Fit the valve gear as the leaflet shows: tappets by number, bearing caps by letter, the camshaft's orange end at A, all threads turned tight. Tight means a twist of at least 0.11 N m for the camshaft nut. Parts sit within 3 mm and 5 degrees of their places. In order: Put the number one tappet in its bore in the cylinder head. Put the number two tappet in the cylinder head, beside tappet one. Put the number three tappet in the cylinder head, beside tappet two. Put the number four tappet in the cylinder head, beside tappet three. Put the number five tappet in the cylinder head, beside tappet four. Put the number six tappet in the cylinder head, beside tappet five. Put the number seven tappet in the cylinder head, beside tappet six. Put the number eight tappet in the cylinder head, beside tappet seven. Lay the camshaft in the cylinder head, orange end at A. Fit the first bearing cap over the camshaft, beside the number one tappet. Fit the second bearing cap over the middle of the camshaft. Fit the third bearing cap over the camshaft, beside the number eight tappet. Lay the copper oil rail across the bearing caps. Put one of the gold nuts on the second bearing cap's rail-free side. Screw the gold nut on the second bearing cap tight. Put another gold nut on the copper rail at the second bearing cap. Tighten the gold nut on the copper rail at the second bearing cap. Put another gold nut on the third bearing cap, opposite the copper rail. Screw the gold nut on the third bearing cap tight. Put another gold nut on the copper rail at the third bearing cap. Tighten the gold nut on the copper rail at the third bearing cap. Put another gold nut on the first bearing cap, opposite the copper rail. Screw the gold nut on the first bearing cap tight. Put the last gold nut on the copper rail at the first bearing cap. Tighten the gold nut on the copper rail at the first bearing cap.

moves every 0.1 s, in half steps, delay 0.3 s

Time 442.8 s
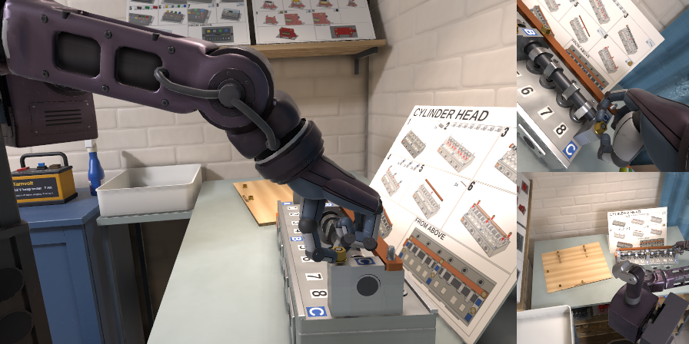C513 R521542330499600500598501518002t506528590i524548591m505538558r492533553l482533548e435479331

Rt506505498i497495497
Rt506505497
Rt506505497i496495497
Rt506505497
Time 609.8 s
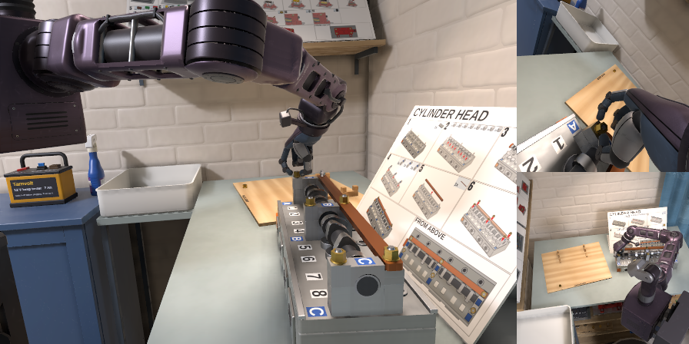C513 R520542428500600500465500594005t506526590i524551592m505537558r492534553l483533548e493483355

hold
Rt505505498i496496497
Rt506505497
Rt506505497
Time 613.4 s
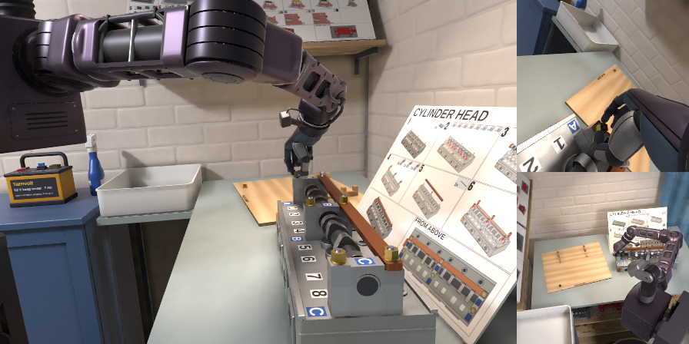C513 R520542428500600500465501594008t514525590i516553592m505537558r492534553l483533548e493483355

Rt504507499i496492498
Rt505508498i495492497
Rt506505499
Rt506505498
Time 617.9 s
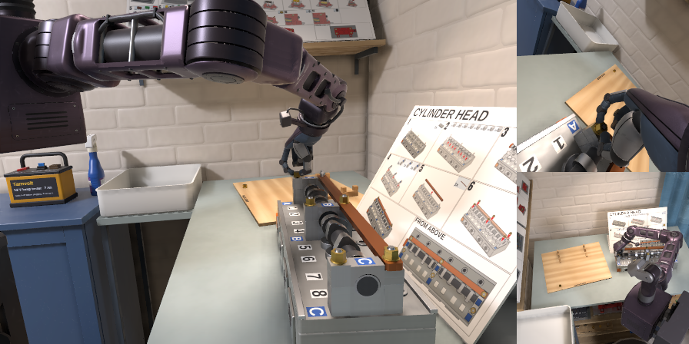C513 R520542428500600500465500594000t507529590i522546591m505537558r492534553l483533548e493483355

Rt507505497
Ri496495497
Rt506506497
hold
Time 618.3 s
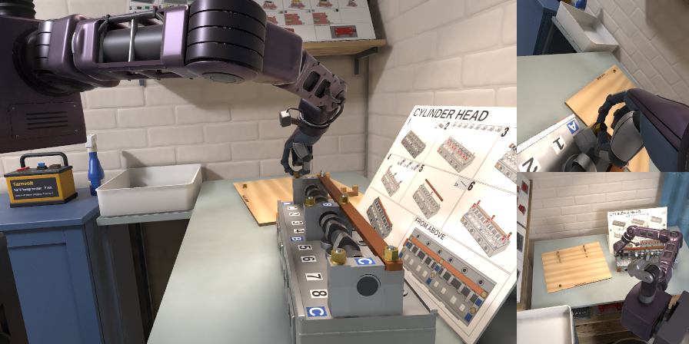C513 R520542428500600500465500594002t510528591i520548592m505537558r492534553l483533548e493483355

Ri500494497
Rt501499499i499502499
Rt501497499i499505499
Rt499497500i500505500
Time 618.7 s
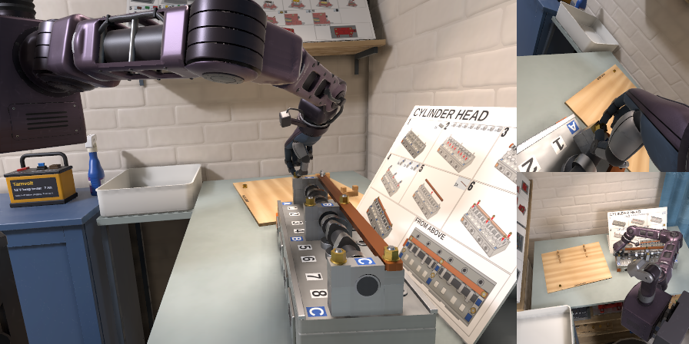C513 R520542428500600500465500594003t515527591i516549592m505537558r492534553l483533548e493483355

Rt496498500i504503500
Rt492500500i508499500
R498500501t490502500i509496500
Rt492503500
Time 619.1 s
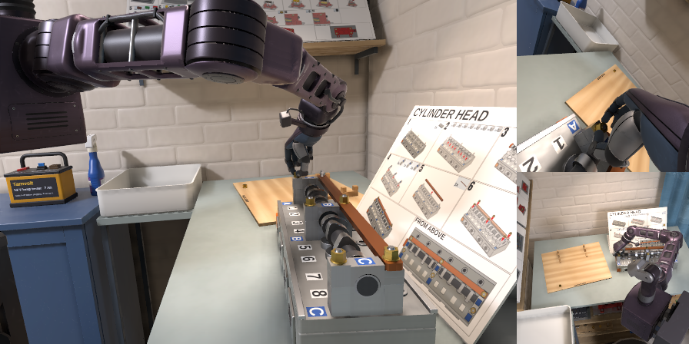C513 R520542428500600500465500594008t515525590i515553592m505537558r492534553l483533548e493483355

Rt498504500i501495500
Rt503507499i496493498
Rt506508498i495491497
Rt506506499i496494498
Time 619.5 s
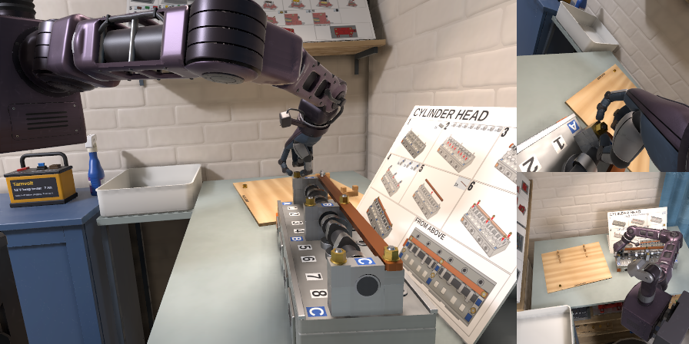C513 R520542428500600500465500594004t505527590i525550592m505537558r492534553l483533548e493483355

hold
Rt506505498
Rt506505497i496495497
Rt506505497
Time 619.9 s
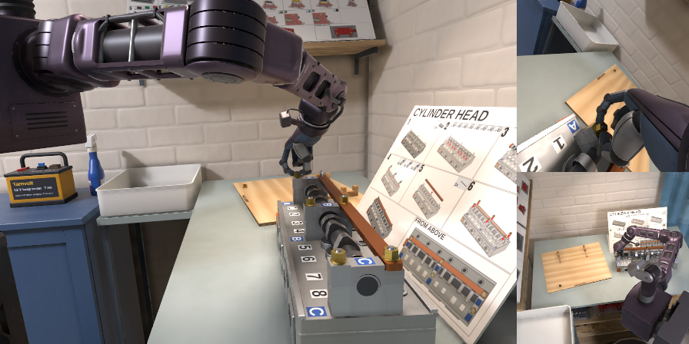C513 R520542428500600500465500594000t507529591i522546592m505537558r492534553l483533548e493483355

Rt506505496i496495496
R498500501t506506496
hold
Rt504506497i500494497
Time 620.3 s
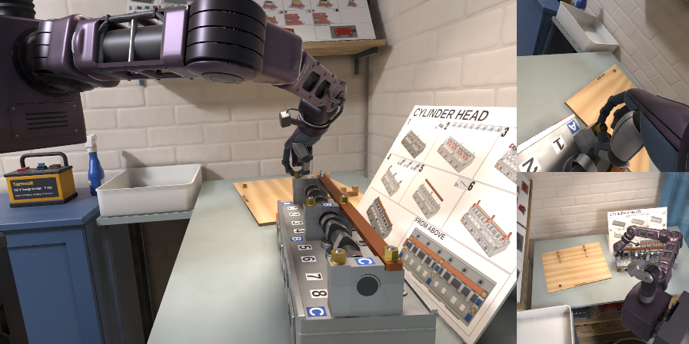C513 R520542428500600500465500594002t511528591i519548593m505537558r492534553l483533548e493483355

Rt501499500i499501500
Rt501498500i499504500
Rt501497500i499505500
Rt498498499i502503499
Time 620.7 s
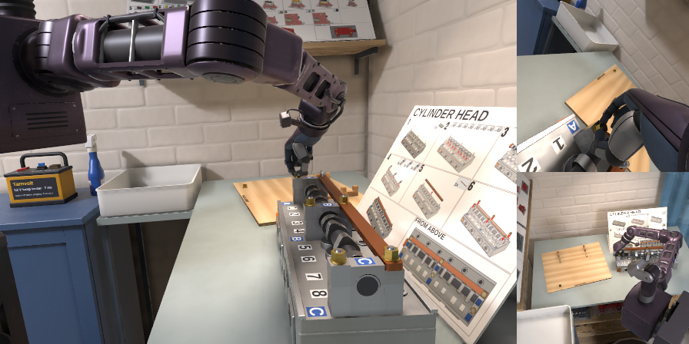C513 R520542428500600500465500594003t515527590i516549592m505537558r492534553l483533548e493483355

Rt493499500i506501500
Rt490501500i509498500
Rt490502500i507497500
Rt496504500i503495499
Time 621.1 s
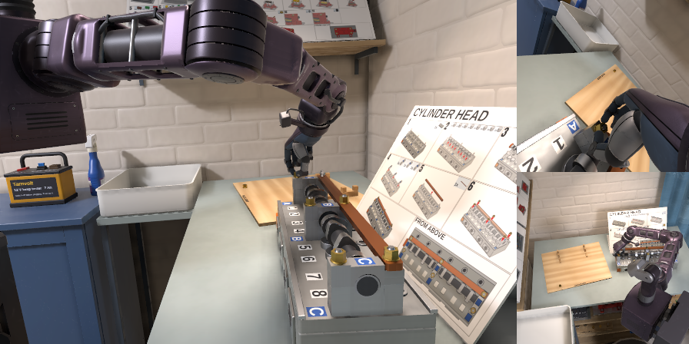C513 R520542428500600500465500594008t515524590i516553592m505537558r492534553l483533548e493483355

Rt501506499i498493498
Rt506508498i496491497
Rt507506499i496493498
hold
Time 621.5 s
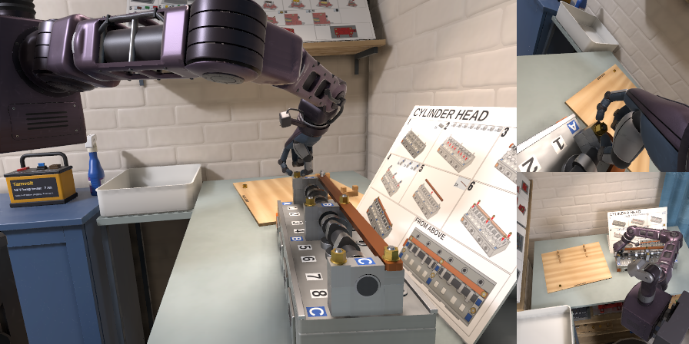C513 R520542428500600500465500594004t505527590i524549592m505537558r492534553l483533548e493483355

Ri496496498
Rt505505497
Rt505505497i496496497
Rt505505497i497496497
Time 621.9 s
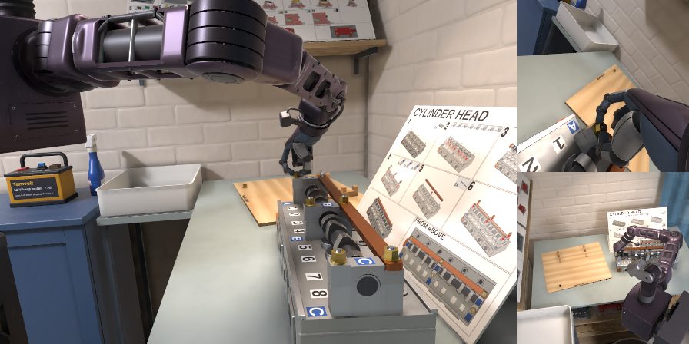C513 R520542428500600500465500594000t508528591i522546592m505537558r492534553l483533548e493483355

Rt505506497i497496497
Rt505506497
hold
Rt501500499i498500499
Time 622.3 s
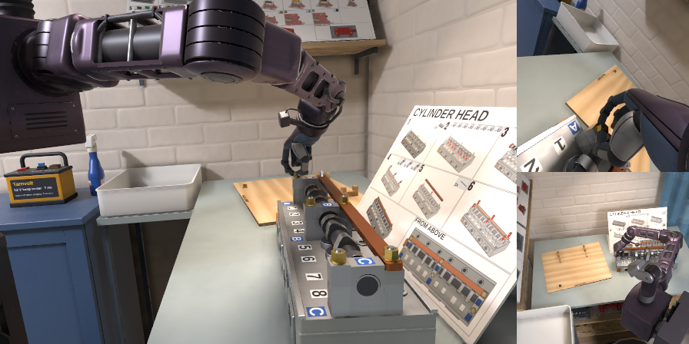C513 R519542428500600500465500594002t512527591i519548592m505537558r492534553l483533548e493483355

Rt500498499i498503499
Rt499496500i498505500
Rt498497500i500504500
Rt495499500i505502500
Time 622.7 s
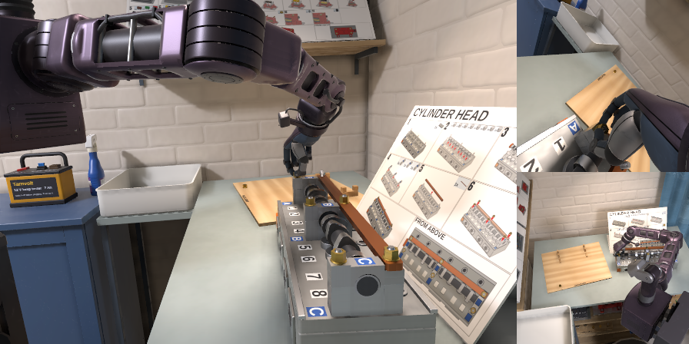C513 R519542428500600500465500593003t516527590i516549592m505537558r492534553l483533548e493483355

Rt491501500i508498500
Rt490502500i509496500
Rt494503500i505496500
Rt499505499i500494499
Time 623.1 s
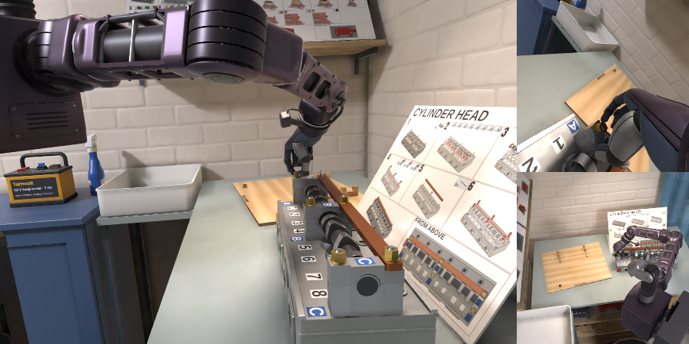C513 R520542428500600500465500594008t513524590i518553592m505537558r492534553l483533548e493483355

Rt504507499i496492498
Rt505508498i495492497
Rt506505499
hold
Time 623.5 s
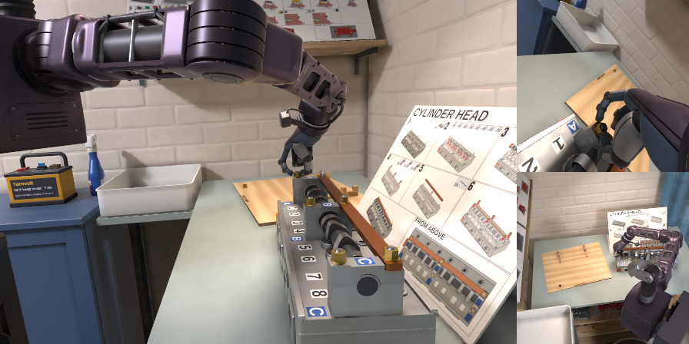C513 R520542428500600500465500594001t506528590i523547591m505537558r492534553l483533548e493483355

Rt506504498i497496497
Rt506505497i496496497
Rt507505497
Ri497495497
Rt506506497i497495497
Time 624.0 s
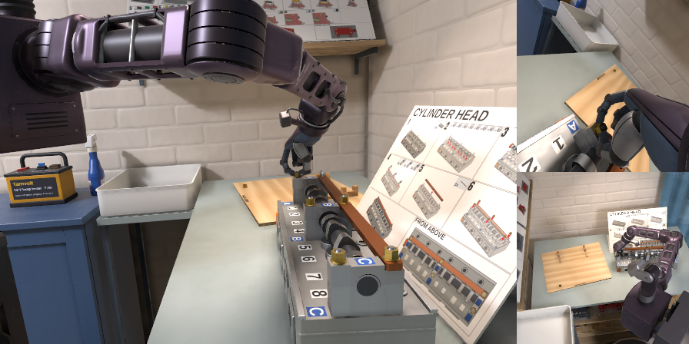C513 R520542428500600500465500594000t508529591i521546592m505537558r492534553l483533548e493483355

Rt505506497
Rt505506497i499494497
Rt503499500i500501500
Rt502497500i500504500
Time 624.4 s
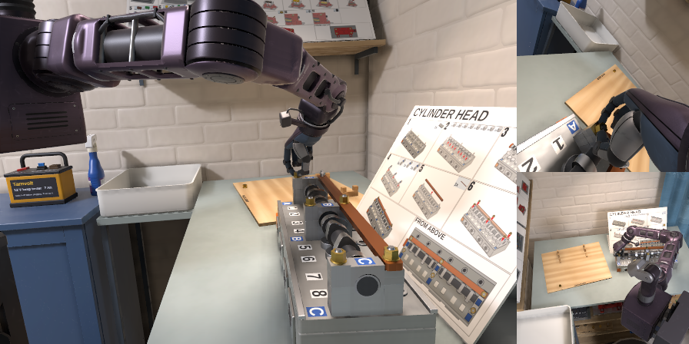C513 R520542428500600500465500594003t512528590i517548592m505537558r492534553l483533548e493483355

Rt500497500i500505500
Rt497498499i503503499
Rt492500500i506500500
Rt490501500i509497500
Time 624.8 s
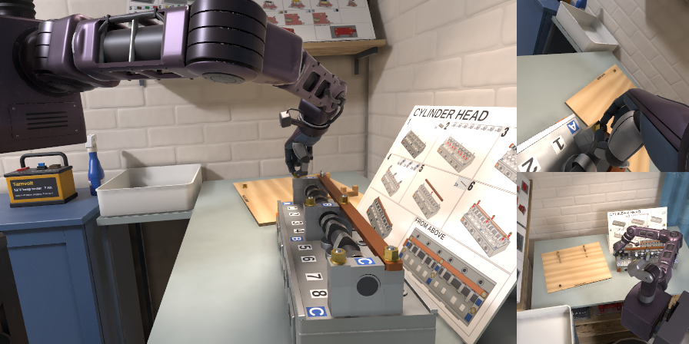C513 R520542428500600500465500594005t516526590i515550592m505537558r492534553l483533548e493483355

Rt492503500i507496500
Rt497504499i502495499
Rt502507499i497493498
Rt505508498i495492497
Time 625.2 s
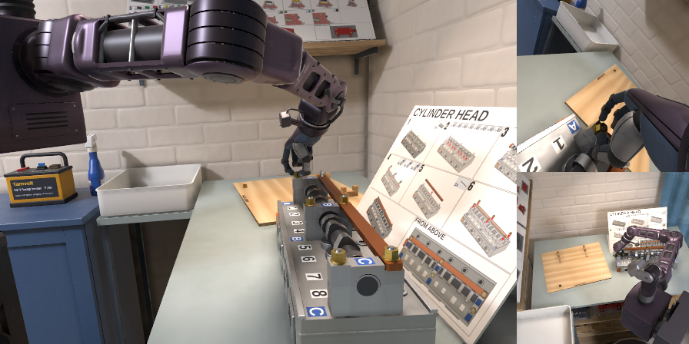C513 R520542428500600500465500594007t509525590i521552592m505537558r492534553l483533548e493483355

Rt506506499i496494498
hold
Rt506505498
Rt506505497i497495497
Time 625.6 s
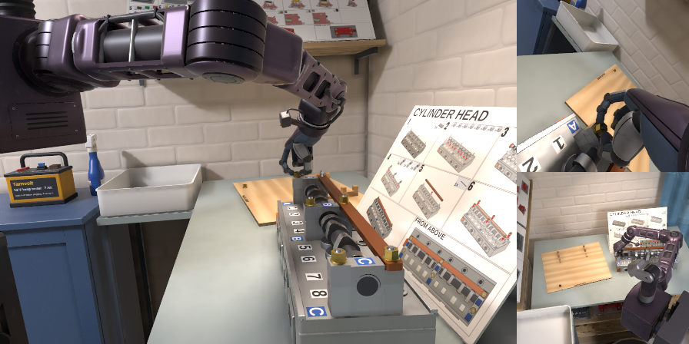C513 R520542428500600500465500594000t506529590i522546591m505537558r492534553l483533548e493483355

Rt507505497
Ri497495497
Rt507506497i497495497
Ri497495497
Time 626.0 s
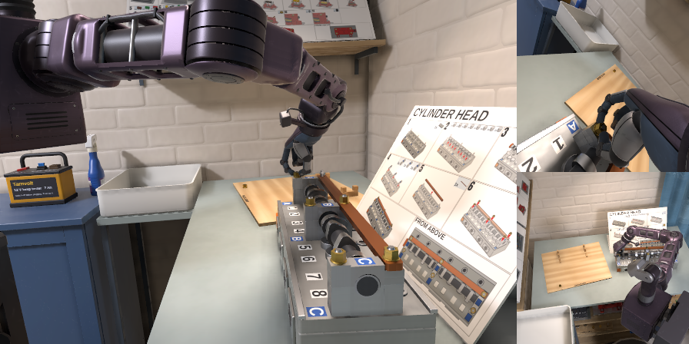C513 R520542428500600500465500594001t508528591i521547592m505537558r492534553l483533548e493483355

hold
Rt501499499i498501499
Rt500498499i499504499
Rt500497500i500505500
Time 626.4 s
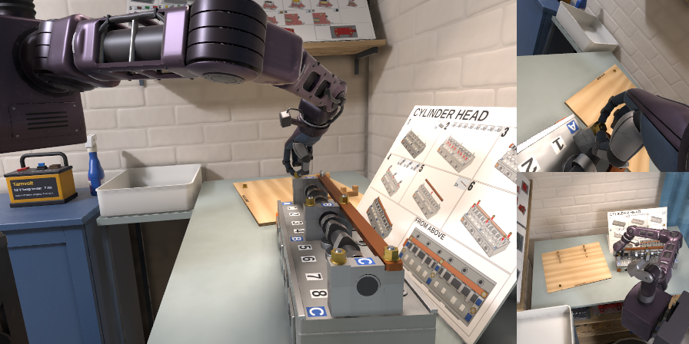C513 R520542428500600500465500594003t513527591i518548592m505537558r492534553l483533548e493483355

Rt498498500i502504500
R498500501t495499500i505501500
Rt492501500i507498500
Rt492502500i507496500
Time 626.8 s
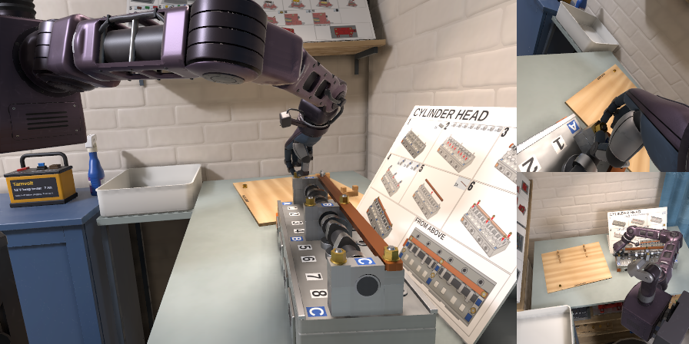C513 R520542428500600500465500594006t514525590i516552591m505537558r492534553l483533548e493483355

Rt496503500i503496500
Rt501506499i499494499
Rt505508499i496492498
Rt506508498i496492497
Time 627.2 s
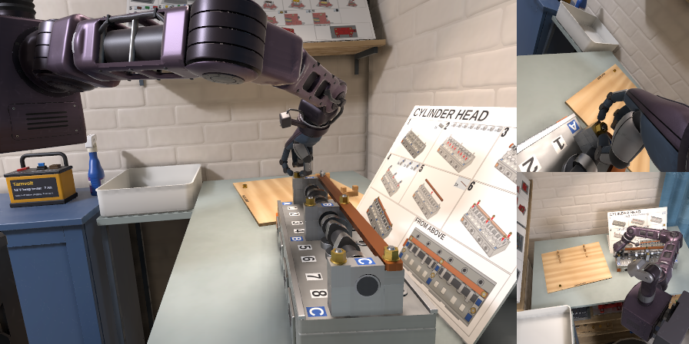C513 R520542428500600500465500594007t506525590i523551592m505537558r492534553l483533548e493483355

Rt506505499i497495498
hold
hold
Ri496495497
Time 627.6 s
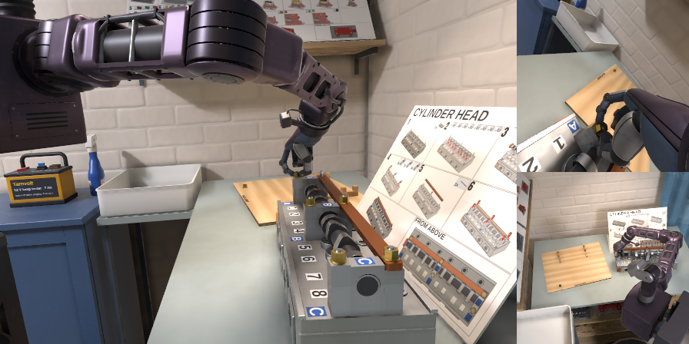C513 R520542428500600500465500594000t507529590i523546592m505537558r492534553l483533548e493483355

hold
Ri497496497
Rt504505497
hold
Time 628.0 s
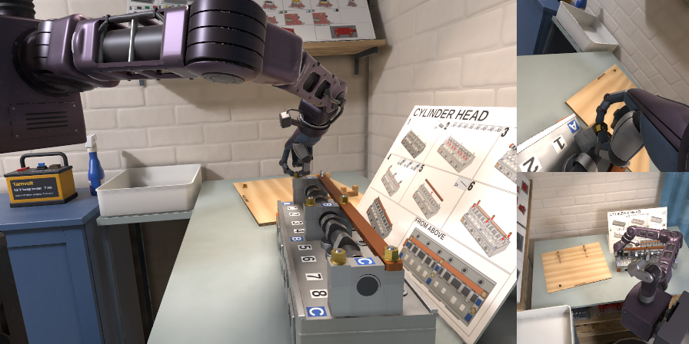C513 R520542428500600500465500594000t510529591i522546592m505537558r492534553l483533548e493483355

hold
Rt500504498i499497498
Rt497500499i501502499
Rt496497499i502505500
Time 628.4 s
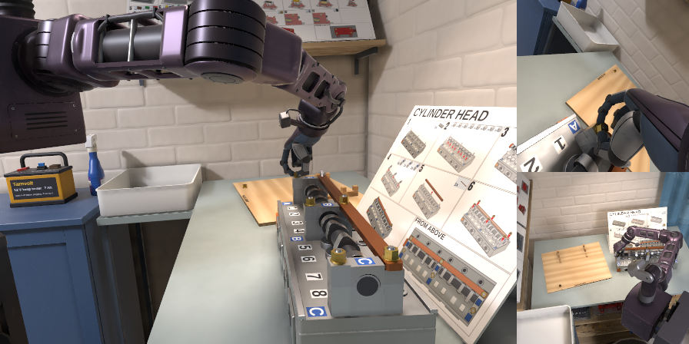C513 R520542427500600500465500594001t511528591i521547592m505537558r492534553l483533548e493483355

Rt498497499i501505500
Rt501498500i498504501
Rt504498500i495503500
Rt506499500i494502500
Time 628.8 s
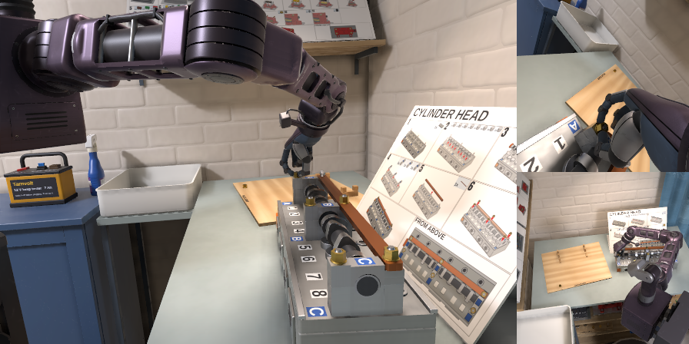C513 R520542428500600500465500594003t509527590i522548591m505537558r492534553l483533548e493483355

Rt499500500i501500500
Rt501499501i499502500m500500502r500500501
Rt502499501i497502500m500500504r500500502l500500502
hold
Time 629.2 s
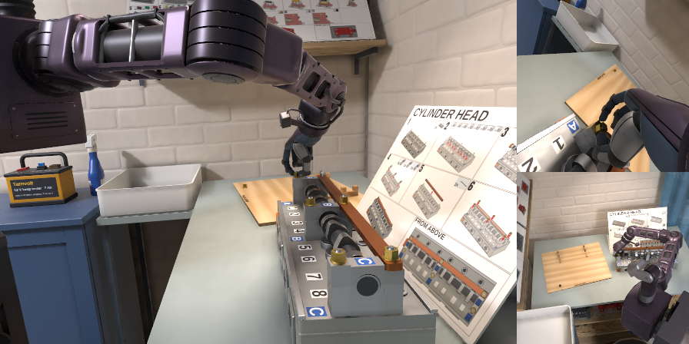C513 R520542428500600500465500594008t512525590i518553592m505537558r492534553l483533548e493483355

Rt502499500i497501500
hold
hold
R497500500501500502500
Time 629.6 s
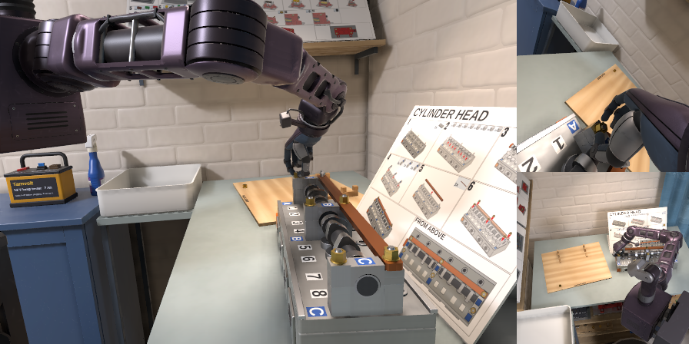C513 R520542428500600500465500594010t514524591i515555592m505537562r492534555l483533550e493483355

R499500498
hold
hold
hold
Rt501505500i501495500
